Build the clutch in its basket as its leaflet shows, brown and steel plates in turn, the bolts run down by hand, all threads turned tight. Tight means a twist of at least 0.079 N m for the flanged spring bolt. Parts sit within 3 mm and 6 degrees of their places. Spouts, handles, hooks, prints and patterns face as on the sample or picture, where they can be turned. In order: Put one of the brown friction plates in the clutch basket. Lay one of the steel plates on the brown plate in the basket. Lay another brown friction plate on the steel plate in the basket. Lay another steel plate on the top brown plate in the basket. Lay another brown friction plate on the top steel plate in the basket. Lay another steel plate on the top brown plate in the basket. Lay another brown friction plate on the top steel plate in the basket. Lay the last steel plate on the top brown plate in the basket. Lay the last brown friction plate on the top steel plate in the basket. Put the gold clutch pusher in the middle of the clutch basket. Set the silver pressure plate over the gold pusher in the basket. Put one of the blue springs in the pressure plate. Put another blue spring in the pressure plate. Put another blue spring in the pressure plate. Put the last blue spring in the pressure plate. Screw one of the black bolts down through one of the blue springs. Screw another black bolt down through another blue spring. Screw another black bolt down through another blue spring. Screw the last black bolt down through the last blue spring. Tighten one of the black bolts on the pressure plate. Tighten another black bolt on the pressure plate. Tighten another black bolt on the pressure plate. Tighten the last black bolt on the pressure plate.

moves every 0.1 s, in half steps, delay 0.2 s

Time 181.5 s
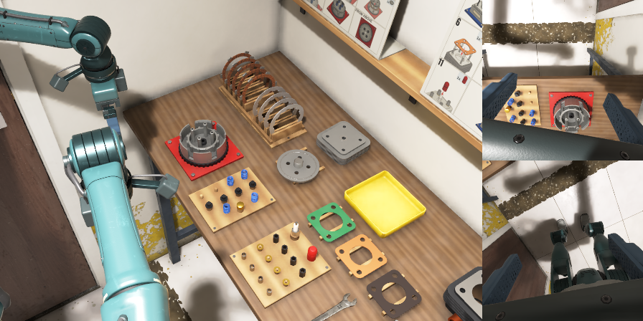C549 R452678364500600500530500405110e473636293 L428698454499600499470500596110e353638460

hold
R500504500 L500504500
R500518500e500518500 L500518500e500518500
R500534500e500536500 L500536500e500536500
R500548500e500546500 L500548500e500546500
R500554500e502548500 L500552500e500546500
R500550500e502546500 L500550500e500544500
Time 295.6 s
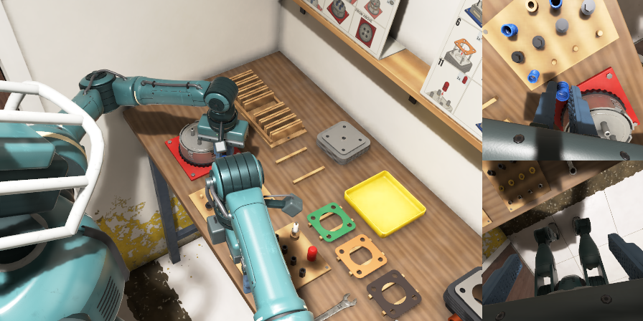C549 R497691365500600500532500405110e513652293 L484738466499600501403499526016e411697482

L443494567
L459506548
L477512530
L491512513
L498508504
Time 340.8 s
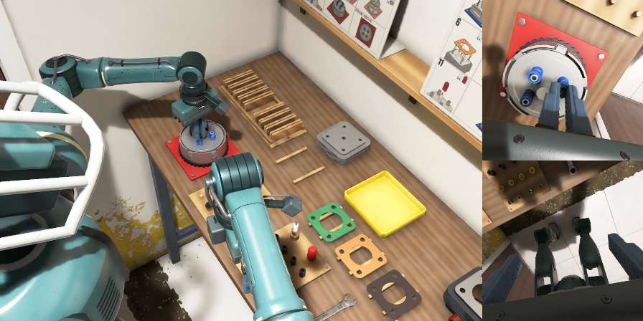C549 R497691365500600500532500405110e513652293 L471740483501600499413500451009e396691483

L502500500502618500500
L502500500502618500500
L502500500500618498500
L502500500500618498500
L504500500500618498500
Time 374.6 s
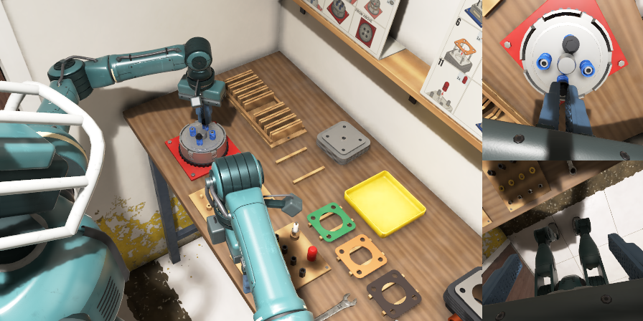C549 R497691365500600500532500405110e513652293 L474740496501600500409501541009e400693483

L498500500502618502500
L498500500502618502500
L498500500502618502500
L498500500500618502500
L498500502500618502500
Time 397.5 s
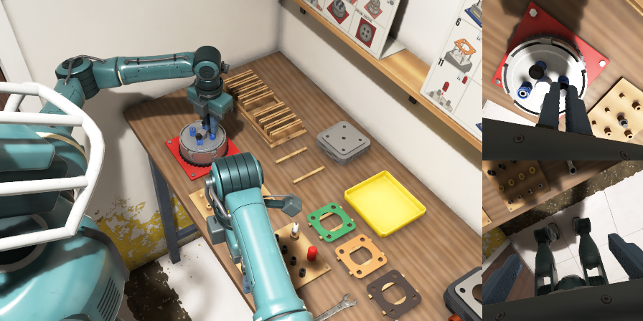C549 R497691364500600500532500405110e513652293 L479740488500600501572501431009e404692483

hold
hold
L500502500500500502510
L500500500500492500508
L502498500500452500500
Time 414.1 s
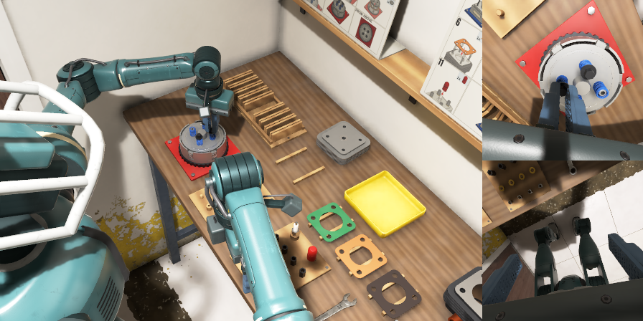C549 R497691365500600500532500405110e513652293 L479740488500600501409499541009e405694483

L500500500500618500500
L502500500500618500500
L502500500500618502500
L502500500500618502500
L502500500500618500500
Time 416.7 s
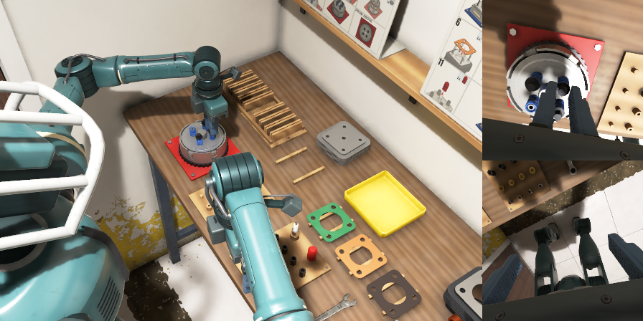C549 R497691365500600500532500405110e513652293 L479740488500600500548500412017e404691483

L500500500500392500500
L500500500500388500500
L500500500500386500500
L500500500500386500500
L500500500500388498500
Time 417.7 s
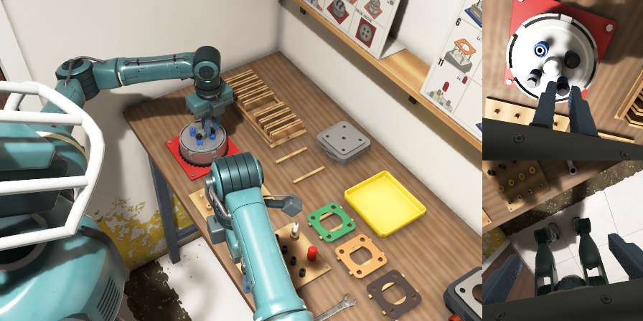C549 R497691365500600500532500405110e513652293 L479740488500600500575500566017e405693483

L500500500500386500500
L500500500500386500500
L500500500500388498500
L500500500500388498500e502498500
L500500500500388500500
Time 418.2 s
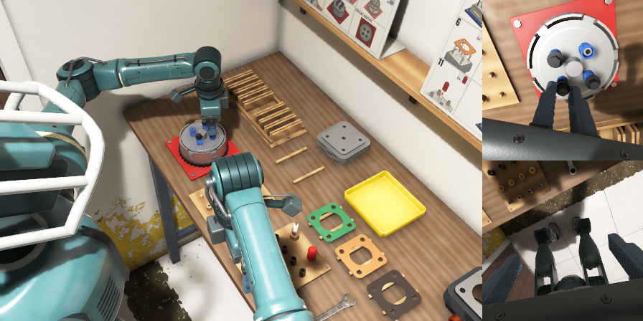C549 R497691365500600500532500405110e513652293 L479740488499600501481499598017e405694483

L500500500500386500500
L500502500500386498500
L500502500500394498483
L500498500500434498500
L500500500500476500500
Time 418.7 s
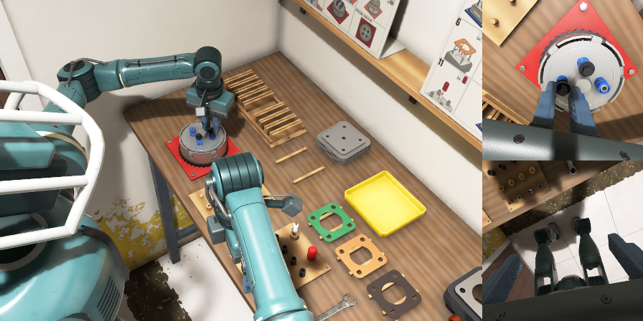C549 R497691365500600500532500405110e513652293 L479740488499600501405499532017e405694483

hold
L500500498500508500500
L500500498500546500500
L500500498500586500500
L500500498500604502500e502492502
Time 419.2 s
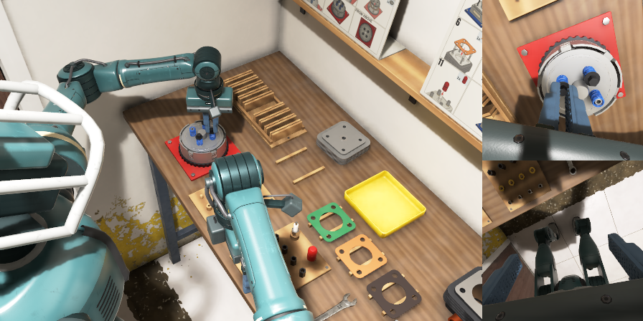C549 R497691365500600500532500405110e513652293 L479740488499600501400499505009e405695483

L500500498500608502500
L500500500498608502500
L500500500500608502500
L500500500500608502500
L500500500500608502500
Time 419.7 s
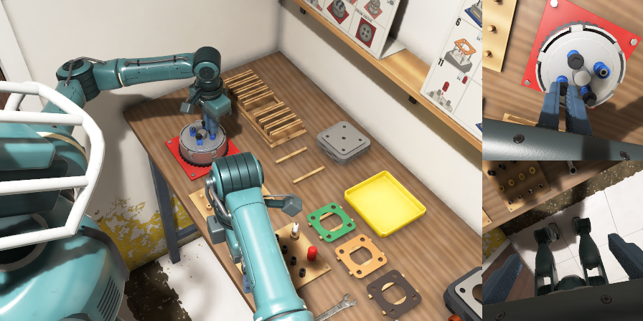C549 R497691365500600500532500405110e513652293 L479740488500600500442500582009e405693483

L500500500500608502500
L500500500500608500500
L500500500500608500500
L500500500500606500500
L500500500500590502500
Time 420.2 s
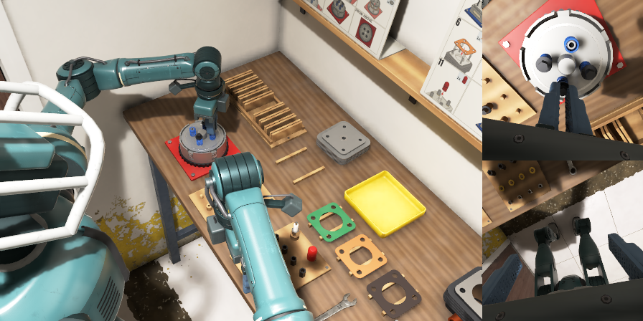C549 R497691365500600500532500405110e513652293 L479740488500600500547500588009e405693483

L500500500502572502500
L500500500502552500500
L500500500500536500500e498490502
L500500500500518500500
L500500500500506500500
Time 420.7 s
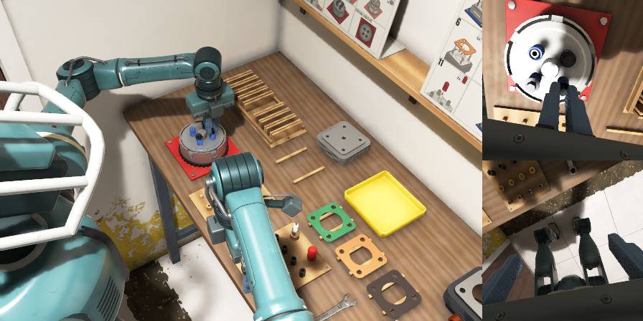C549 R497691365500600500532500405110e513652293 L479740488499600501591500542009e405693483

hold
hold
L500500500500512500500
L500500500500524500500
L500500500500518500500
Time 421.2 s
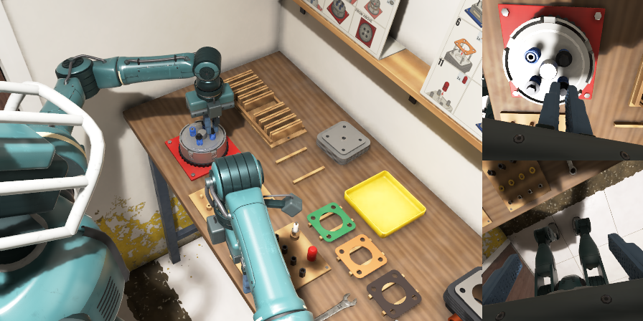C549 R497691365500600500532500405110e513652293 L479740488499600501594500534009e405692483

hold
hold
L500500500500514500500
L500500500500524500500
L500500500500518500500
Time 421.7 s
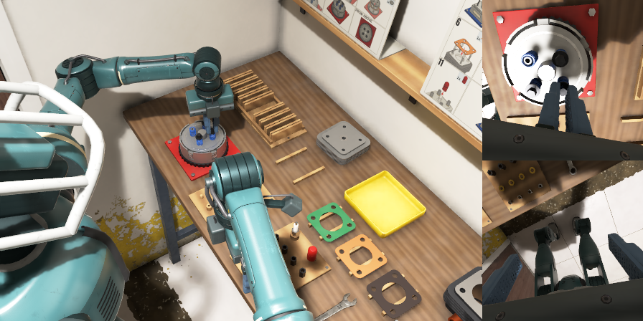C549 R497691365500600500532500405110e513652293 L479740488500600501597500523009e404692483

hold
hold
L500500500500510500500
L500500500500518500500
L500500500500514500500
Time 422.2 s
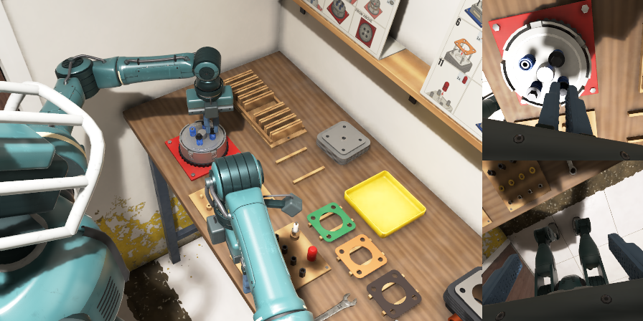C549 R497691365500600500532500405110e513652293 L479740488500600501599500511009e404692483

hold
hold
L500500500500512500500
L500500500500520500500
hold
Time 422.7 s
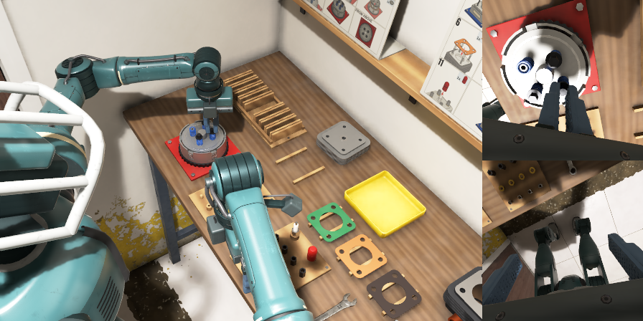C549 R497691365500600500532500405110e513652293 L479740488500600501600500502009e404692483

L500500500500506500500
hold
hold
L500500500500500500510
L500500500500500500507
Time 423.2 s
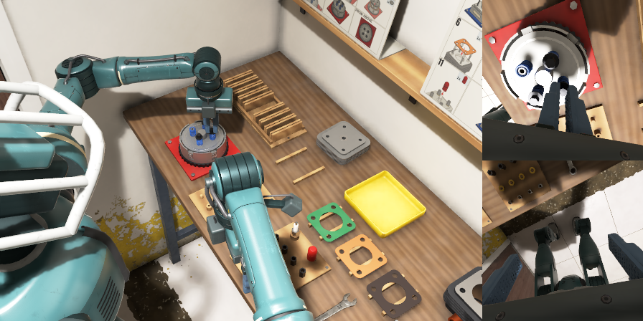C549 R497691365500600500532500405110e513652293 L479740488500600501600500496009e404692483

hold
hold
L500496500
L502482500
L502470496500494500506
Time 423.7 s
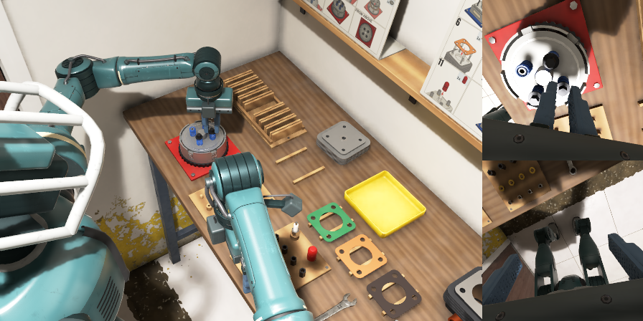C549 R497691365500600500532500405110e513652293 L479740488500600501600501496016e404692483

L508474483500472500500
L513484467498448500500
L521492454498426500500
L524496446500414500500
L526500444500408500500
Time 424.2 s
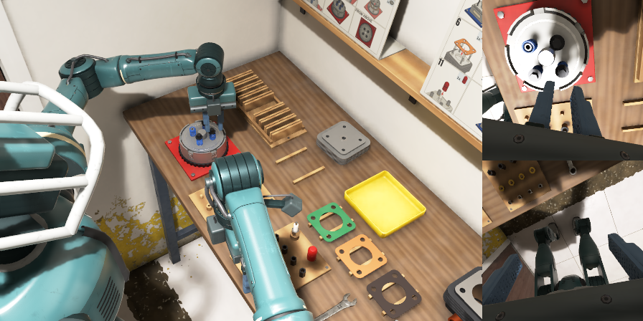C549 R497691365500600500532500405110e513652293 L481735483500600500597500523022e407692483

L526502442500406500500
L526506442498406500500
L526510442498406498500
L526518444500404498500e533518489
L524524442500406500500e533520487
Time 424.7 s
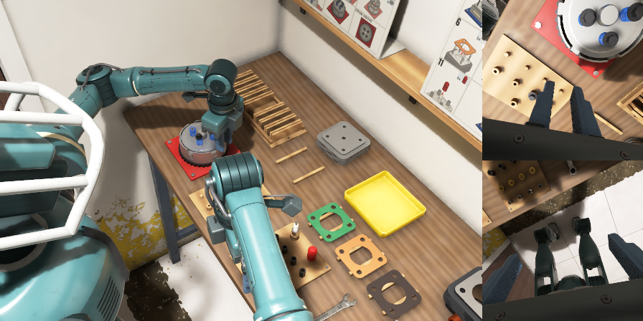C549 R497691365500600500532500405110e513652293 L488735468499600500547501588022e416697482

L524528444498408500500e534524485
L523530448498412500500
L521536456500426500500
L515540467500444500500
L508540483500468500500
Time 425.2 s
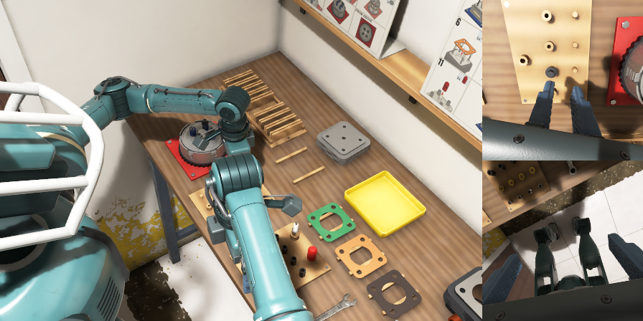C549 R497691365500600500532500405110e513652293 L494742453500600500466500594022e425703478

L503534494
L500520498
hold
L500500500500500498500
hold
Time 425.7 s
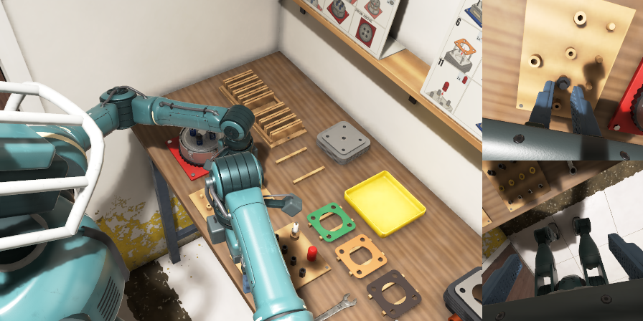C549 R497691365500600500532500405110e513652293 L496750450499600500448500585022e427708475

hold
L500510502498500500500
L500520504
L500522504
L500520502500500500478
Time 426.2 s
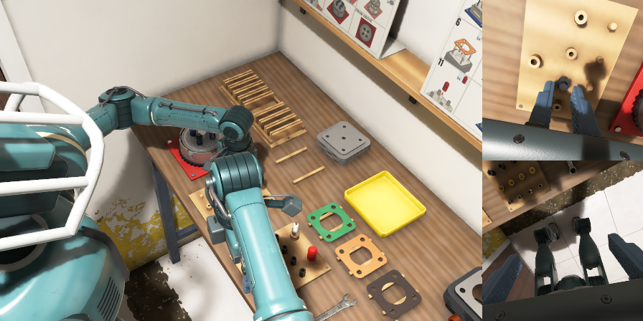C549 R497691365500600500532500405110e513652293 L496752450500600499448501585022e426708475

L500512500
hold
hold
hold
hold
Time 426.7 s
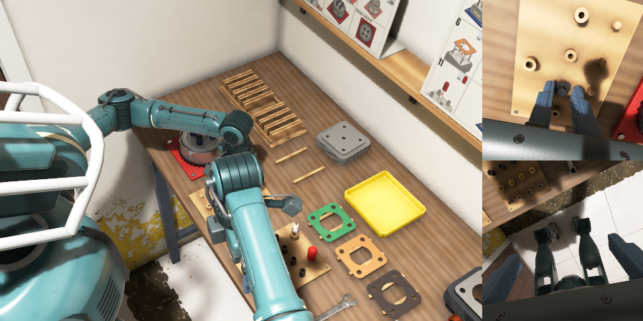C549 R497691365500600500532500405110e513652293 L496755450500600499448501585014e425709475

L500500500
hold
L500498500
L500484500
L500466500
L500446502500498500500
L498432504500494500500
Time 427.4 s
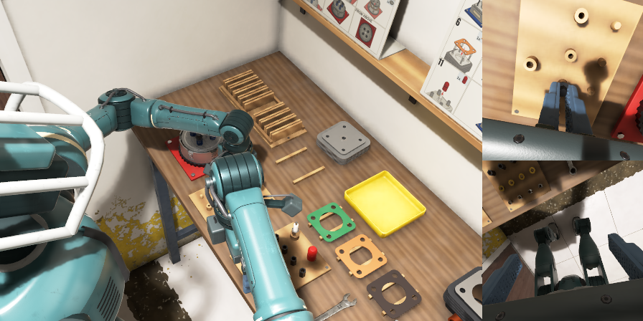C549 R497691365500600500532500405110e513652293 L496753450500600499448501585009e426708475

L488434517500474500500e497462514
L476444534500452502500e478454522
L465454549500432502500
L456462556500418500500
L454468560500410500500
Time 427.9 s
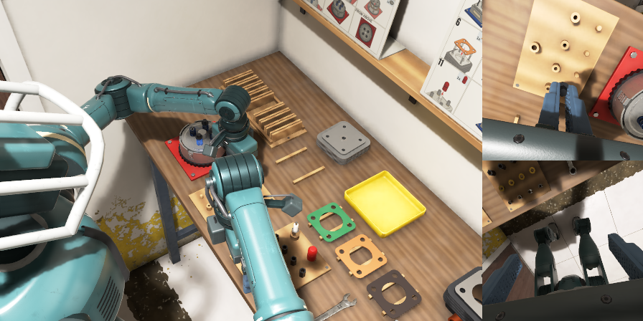C549 R497691364500600500532500405110e513652293 L493738454500600499433501574009e424701478

L454472562500408500500
L453478564500408502500
L453486564500408502500
L454494562500408500500
L454498562500408500500
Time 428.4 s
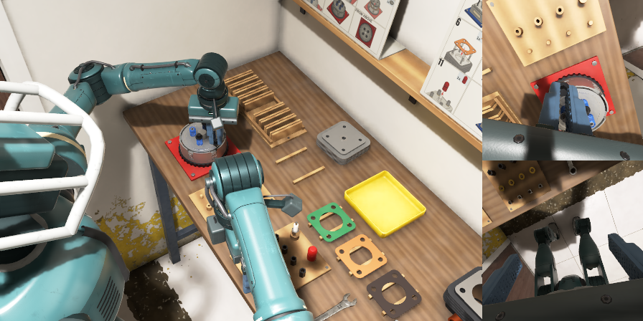C549 R497691365500600500532500405110e513652293 L481730470500600500400500501009e410695483

L456500562500410500500
L458502558500416500500
L465512547500432500500
L474522536500448500500
L486532519500470500500
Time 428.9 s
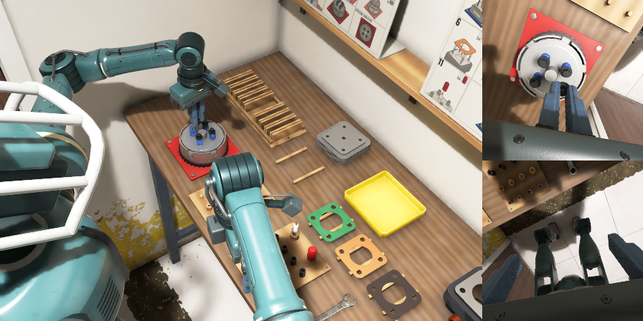C549 R497691365500600500532500405110e513652293 L469729486500600499432499427009e395688483

L495538506
L500528500
L500514500
hold
hold
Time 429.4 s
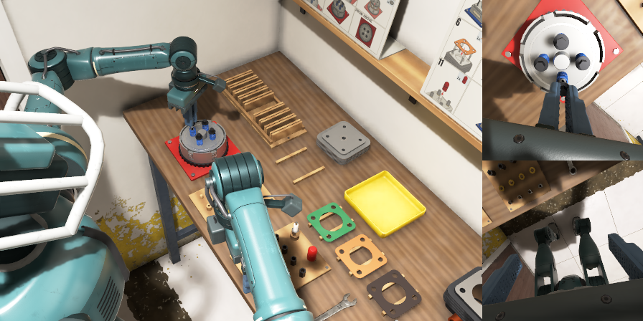C549 R497691365500600500532500405110e513652293 L465736491500600499452499412009e391686483

hold
L500502500
L500504500500500502500
L500508500
L502510500
L500510500
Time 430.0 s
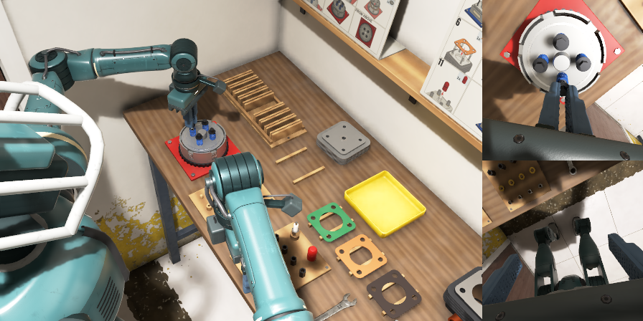C549 R497691365500600500532500405110e513652293 L465738491499600499452499412009e391686483

L500510500
L500508500
hold
hold
L500504500500548500500
L500504500500598500500
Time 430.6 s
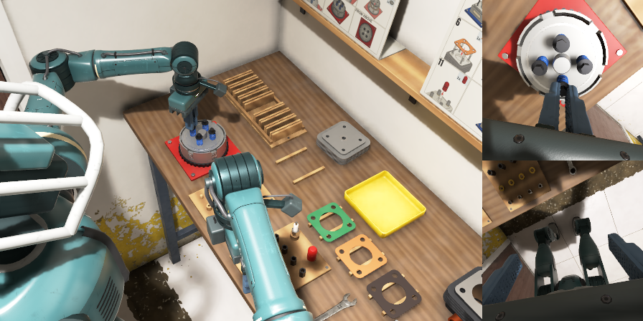C549 R497691364500600500532500405110e513652293 L465739491499600499452499412009e392687483

L500504500498616500500
L500504500498618500500
L500504500500620500500e500490502
L500504500500620500500
L500504500498618500500
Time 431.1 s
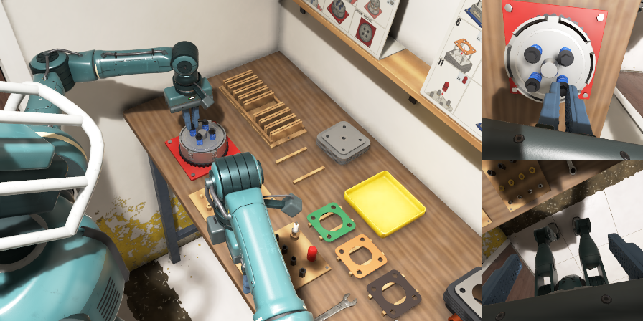C549 R497691364500600500532500405110e513652293 L466740491499600499404499470009e392687483

L500504500498618500500
L500504500500620500500
L498504500500618500500
L498504500500618500500
L498504500500618500500
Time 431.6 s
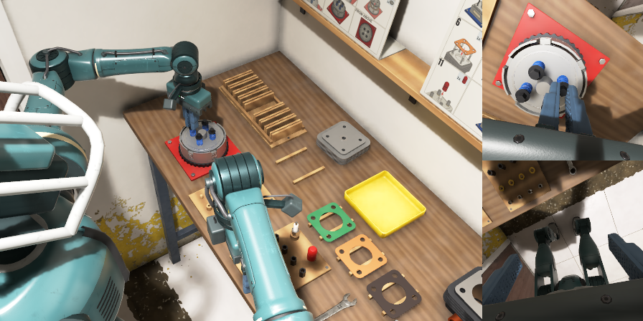C549 R497691364500600500532500405110e513652293 L466740491500600499430500572009e392686483

L498504500500620500500
L498504500500620500500
L498504500500618500500
L498504502500618500500
L498504502500618500500
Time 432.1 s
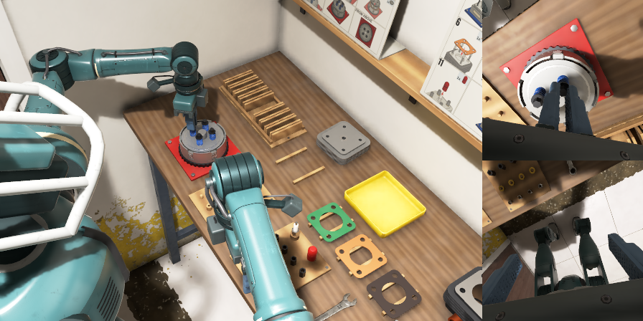C549 R497691364500600500532500405110e513652293 L466740491500600499532501595009e391686483

L498504502500618500500
L498504502500618500500
L500504502500618500500
L500504502500618500500
L500504502500618500500
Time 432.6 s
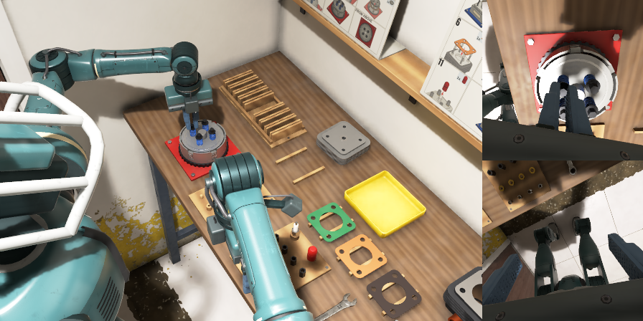C549 R497691364500600500532500405110e513652293 L466740491500600499600500505009e391686483

L500504502500618500500
L500504502500610500500
L500504502500570500500
L500504502500528500500
hold
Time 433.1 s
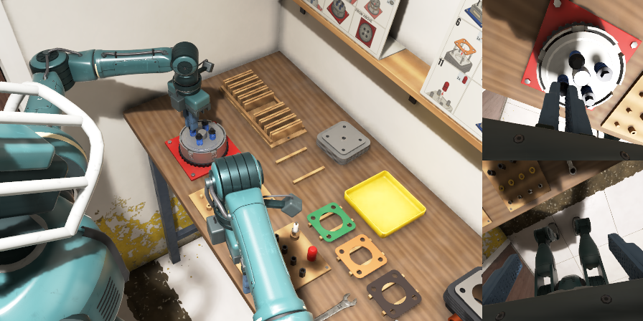C549 R497691364500600500532500405110e513652293 L465740491499600499561500421009e392686483

hold
L500502502500498500510
L500500502500490500508
L500498500500450500500
L500496500500408500500
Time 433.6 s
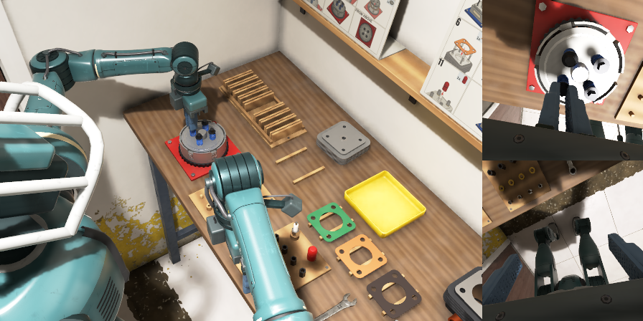C549 R497691364500600500532500405110e513652293 L465740491499600499551500414011e392686483

L500498500500388500500
L500500500500384500500
L500500500500382500500
L500500500500382502500
L500500500500382502500e500498500
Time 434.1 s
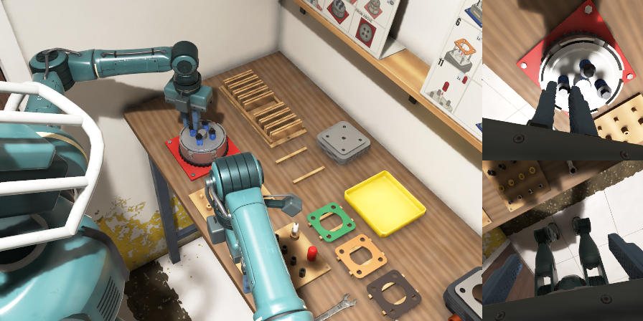C549 R497691365500600500532500405110e513652293 L465739491500600499599500486017e391686483

L500500500502382502500
L500500500502382500500
L502502498500382500500
L500500500500382500500
L500500500500382500500
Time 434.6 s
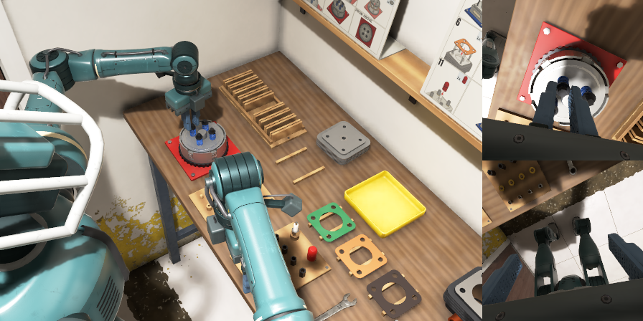C549 R497691365500600500532500405110e513652293 L465739491499600499567501575017e391686483

L500500500500382500500
L500500500500382502500
L500500500500384502500
L500500500500384500500
L500500500500382500500e498490502
